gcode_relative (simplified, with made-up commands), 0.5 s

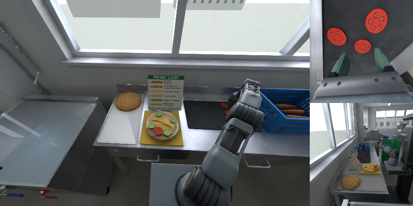R 556 -386 79, 0 -1 -100, -84 -54 1, 67. Base. Camera 20 170 648, 70 3 -72, 4 -100 0

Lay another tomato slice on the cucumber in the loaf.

G91 G1 X-5.3 Y3.3 Z-58.6
